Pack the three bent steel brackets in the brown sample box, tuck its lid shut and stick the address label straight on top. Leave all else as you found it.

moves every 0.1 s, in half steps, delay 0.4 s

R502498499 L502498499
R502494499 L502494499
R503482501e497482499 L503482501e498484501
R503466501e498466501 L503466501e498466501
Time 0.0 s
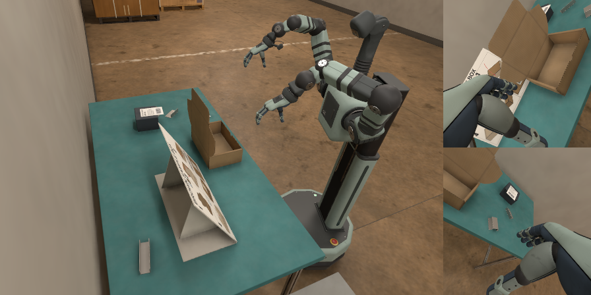C539 R551645595501600500400501496080t513490603i518589604m503590605r489590602e631604632 L555654482500600501600500504081t513510603i518411604m503411605r489410602e630603438

R504452500e499456498 L504454500e498456501
R504448498e500454496 L504448500e499456503
R502450499e498456496 L502450499e499456503
R502456499e497458499 L502456499e499458503
R502460499e497460499 L502460499e498460501
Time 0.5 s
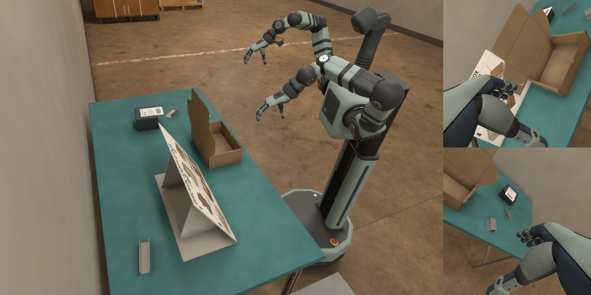C539 R551638596501600500400501496080t513490603i518589604m503590605r489590602e631598632 L555647482500600500600500504081t513510603i518411604m503411605r489410602e630597438

R502460499e497460499 L503460501e498460501
R503462501e498460501 L502462499e497460499
R504468500e497462504 L502468499e494462496
Re496478505 Le494478496
R502496499 L503496501
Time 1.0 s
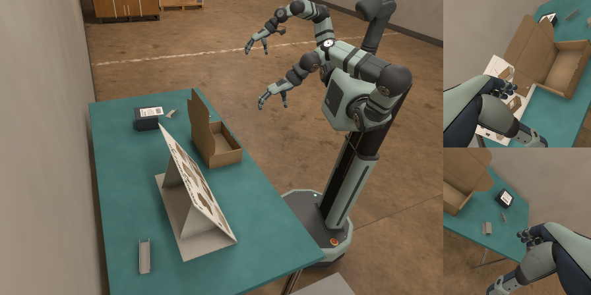C539 R551626595501600500400501496080t513490603i518589604m503590605r489590602e631586631 L555635482500600501600500504081t513510603i518411604m503411605r489410602e630585439

hold
hold
hold
hold
B501498505
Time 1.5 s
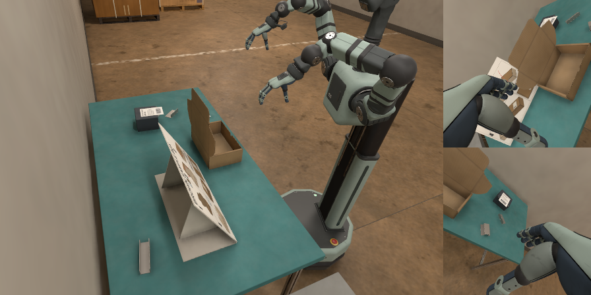C539 R551622595501600500400501496080t513490603i518589604m503590605r489590602e631581632 L555631482500600501600500504081t513510603i518411604m503411605r489410602e630580438

B503493517
B506486531
B508481544
B510476555
B513473565
B514470570
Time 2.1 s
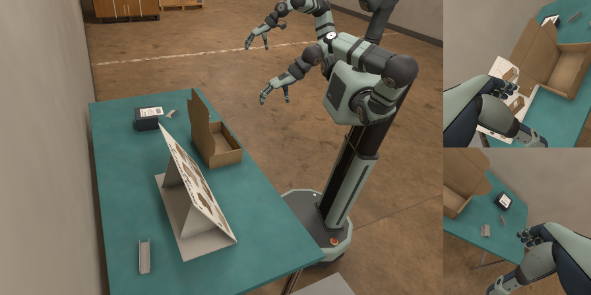C539 R550622594501600500400501494080t513490603i518589604m503590605r489590602e628581633 L556631480500600501600500506081t513510603i518411604m503411605r489410602e631580438

B514469573
B515469573
B515471571
B513473566
L504500498 B511476557
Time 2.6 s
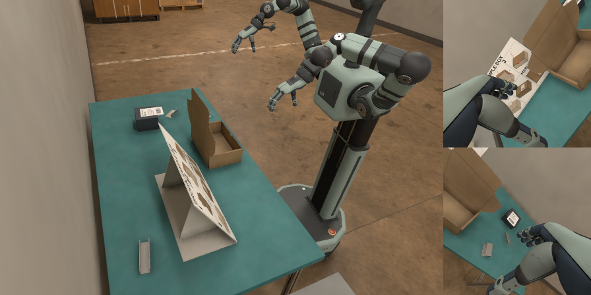C539 R532622580501600500404501472080t513490603i518589604m503590605r489590602e601581634 L563631471500600500596500527081t513510603i518411604m503411605r489410602e645580445

B509480546
B506485534
B503491521
hold
hold
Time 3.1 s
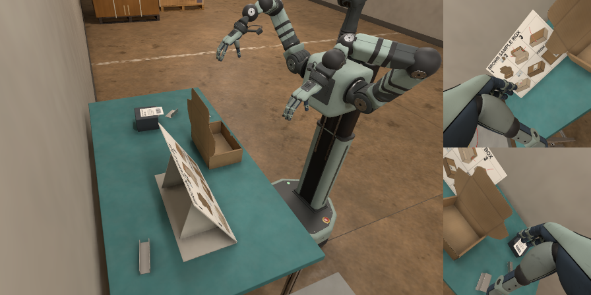C539 R515622558501600501414501449080t513490603i518589604m503590605r489590602e569581629 L573631461500600500586500551081t513510603i518411604m503411605r489410602e660580457

hold
hold
hold
hold
hold
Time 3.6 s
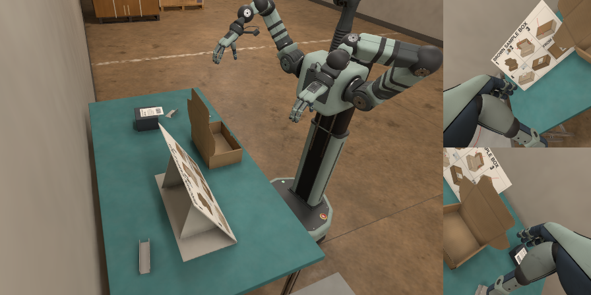C539 R513622552501600501418501443080t513490603i518589604m503590605r489590602e561581626 L577631459500600500583500556081t513510603i518411604m503411605r489410602e663580461

hold
hold
R487516509500506500500t500502501i500498501m500498500r500498500
R468536516500514500500t500506501i500494501m500494500r500494500
R456552523500520500500t500509501i500491501m500491500r500491500
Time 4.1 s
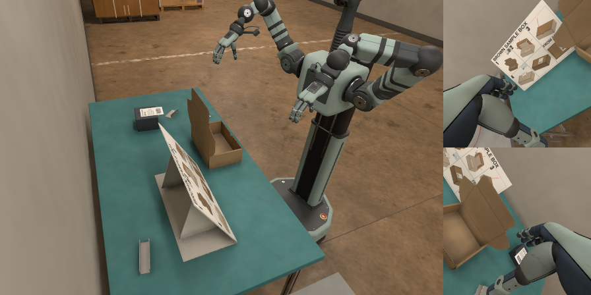C539 R512622552501600501418501443080t513490603i518589604m503590605r489590602e561581626 L577631459500600500583500556081t513510603i518411604m503411605r489410602e663580461

R447560527500524500500t500510500i500490500m500489500r500490500
R442566532500526500500t500510500i500490500m500489500r500490500
R440568533499528503500t500511500i500490500m500489500r500489500
R440570533499530503500t500511500i500490500m500489500r500489500
R440570531500528500500t500502500i500500499m500499500r500494500
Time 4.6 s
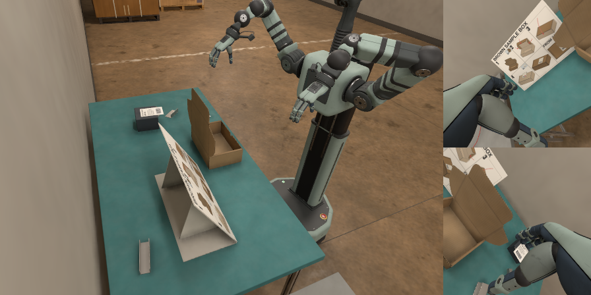C539 R505631556501600501412501453072t513497605i518581606m503582605r490582602e556584626 L577631459500600500583500556081t513510603i518411604m503411605r489410602e663580461

R438572532500528500500t500506500i500498500m500499500r500495500
R438572532499528503500t500501500i500498500m500498500r500499500
R440570531499528503500t500504500i500494500m500495500r500497500
R440572533500528500500t500503500m500495500e464534474
R440570531500528500500t500505500i500498500m500499500e462536470
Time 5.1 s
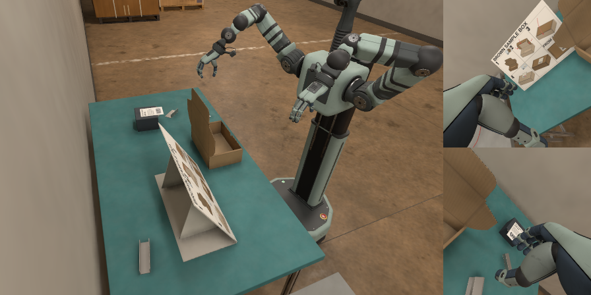C539 R488650565501600500403501477048t513509604i518570605m503570605r490568602e548591624 L577631459500600500583500556081t513510603i518411604m503411605r489410602e663580461

R440570531501528502500t500501500i500499500m500499500
R440570531499528503500t500502500i500499500m500499500
R440570533499528503500t500499500
R440570533501528502500
R443568529500526500500
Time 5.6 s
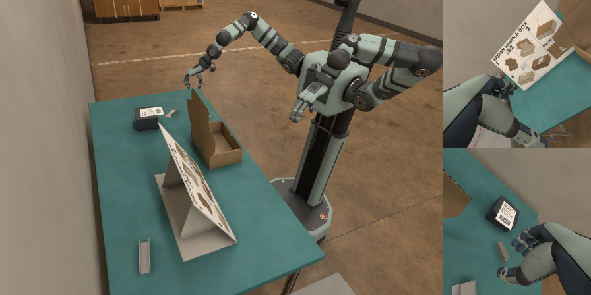C539 R472668573501600500400501501038t513514605i518565605m503565605r490565602e540598620 L577631459500600500583500556081t513510603i518411604m503411605r489410602e663580461

R448560527498524501500
R459548521499520503500
R472534516501514502500
R483520511501510502500
hold
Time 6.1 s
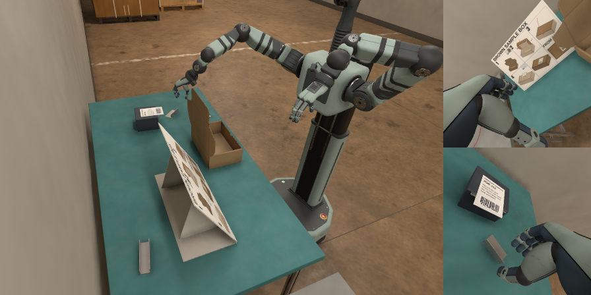C539 R455688582501600500404501527037t513514605i518564605m503564605r490565602e531610608 L577631459500600500583500556081t513510603i518411604m503411605r489410602e663580461

R501500502
hold
hold
hold
hold
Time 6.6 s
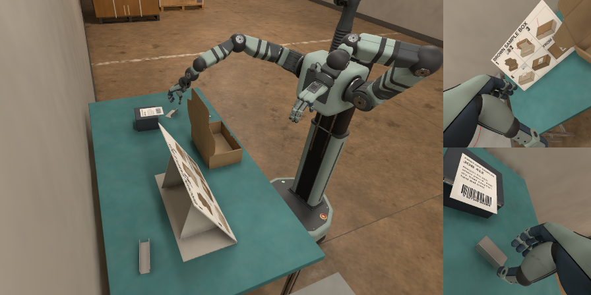C539 R448697586500600500408500539037t513514605i518564605m503564605r490565602e528618601 L577631459500600500583500556081t513510603i518411604m503411605r489410602e663580461

R504496500
hold
R504496500
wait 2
R499512503t500502500i500499500m500498500r500498500
R496528505t500505500i500496500m500495500r500495500
R492538506i500496500m500495500r500495500
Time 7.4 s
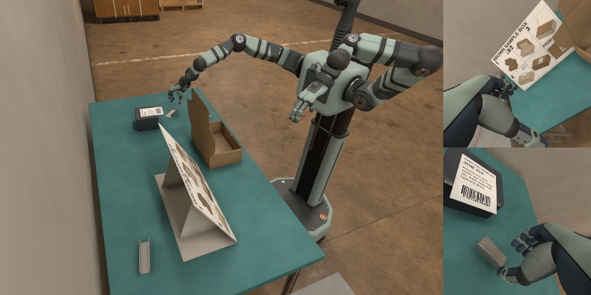C539 R448696586500600500408500539037t513514605i518564605m503564605r490565602e528618601 L577631459500600500583500556081t513510603i518411604m503411605r489410602e663580461

R492542506t500505500i500496500m500495500r500495500
R496544505t500504500i500496500m500495500r500495500
R497542504t500504500i500496500m500495500r500495500
R501532502t500504500i500496500m500495500r500495500
R503524501t500505500i500496500m500495500r500495500
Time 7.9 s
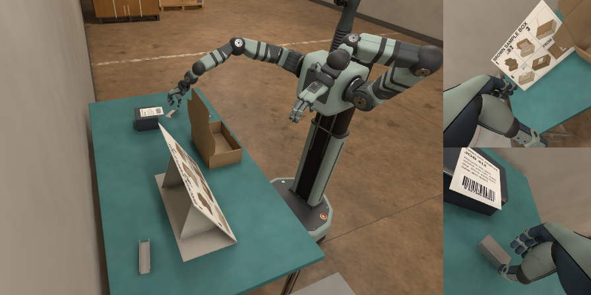C539 R446703587500600500408500539029t513518605i518560605m503560605r490560602e527622599 L577631459500600500583500556081t513510603i518411604m503411605r489410602e663580461

R502514499i500496500m500495500r500495500
R503510501t500505500i500496500m500495500r500495500
Rt500505500i500496500m500495500r500495500
Rt500505500i500496500m500494500r500494500
Rt500505500i500495500m500494500r500494500
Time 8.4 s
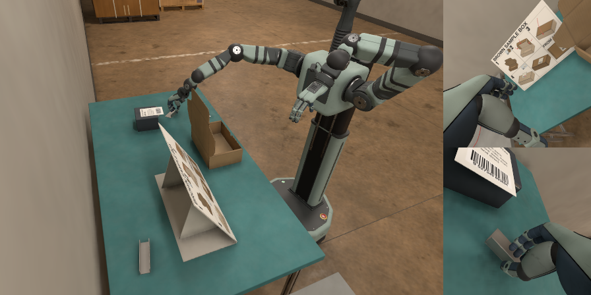C539 R445713587500600500408500539015t513525605i518554605m503551605r490552602e526630597 L577631459500600500583500556081t513510603i518411604m503411605r489410602e663580461

Rt499505500i500495500m500495500r500495500
Rt499505500i500495500
Rt500501499i500495500m500499499
Rt500505498i500499499m500497498r500498499
Rt501510496i500497498m500496498r500498499
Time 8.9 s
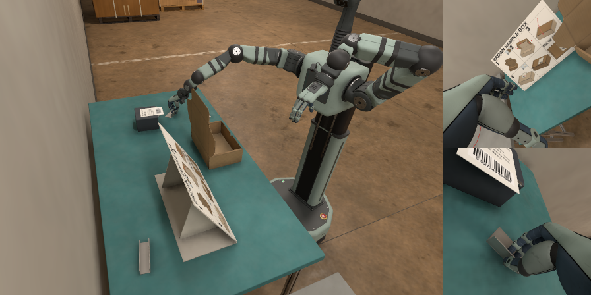C539 R445714587500600500408500539002t513531605i518547605m503544606r490544603e526630597 L577631459500600500583500556081t513510603i518411604m503411605r489410602e663580461

Rt501516495i500495497m500495498r500497499
Rt501515495i499493497
R504496500m501495497
R504494500i499492497r501498499
R503486501
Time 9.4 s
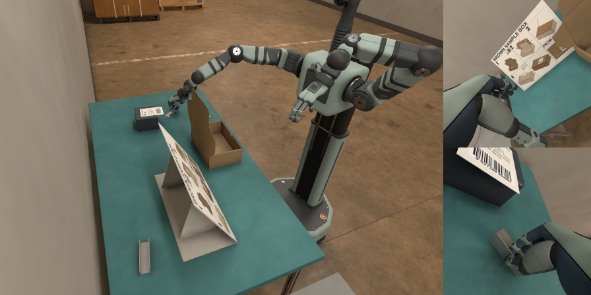C539 R445714587500600500408500539000t513534604i518545605m503543606r489541602e526630597 L577631459500600500583500556081t513510603i518411604m503411605r489410602e663580461

R504476500
R510464497500498500500
R516452492500496500500
R530446484500492500500
R545444474500488500500e512452532
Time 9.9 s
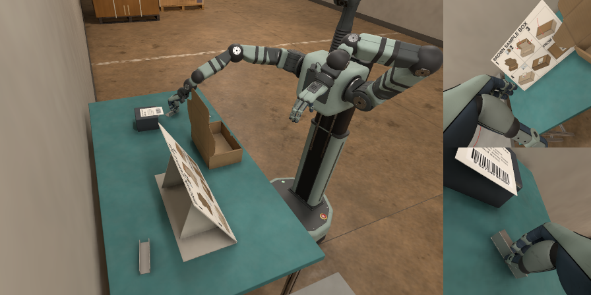C539 R445711587500600500408500539000t513535604i517546605m504542605r490540602e526628597 L576631459500600500583500556081t513510603i518411604m503411605r489410602e663580461

R562444463500484500500
R574444455500480500500
R580444450500478500500
R582448449500478500500
R579456444500478500500
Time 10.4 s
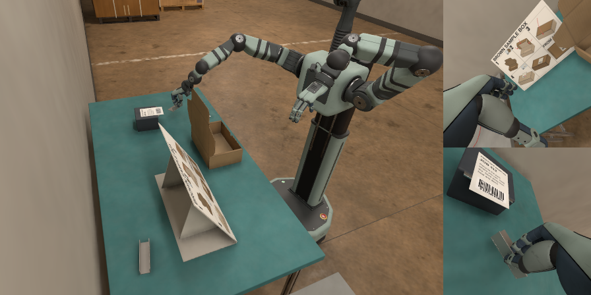C539 R454698581500600500405500530000t513535604i517546605m504542605r490540602e529615606 L577631459500600500583500556081t513510603i518411604m503411605r489410602e663580461

R573464436500478500500
R568476427501478497500
R562488419501480497500e500486462
R558496412500480500500
R556502408500478500500
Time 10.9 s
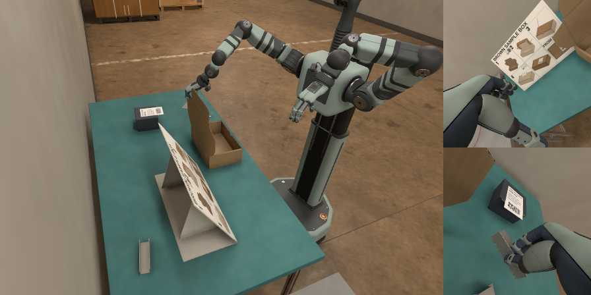C539 R473686568499600500401499512000t513535604i517546605m504542605r490540602e534605611 L577631459500600500583500556081t513510603i518411604m503411605r489410602e663580461

R555504406500478500500
R555502406500478500500
R555502406499478498500t499513495i500491496m500496498
R555504406499478498500
R553504407498480501500e508508433
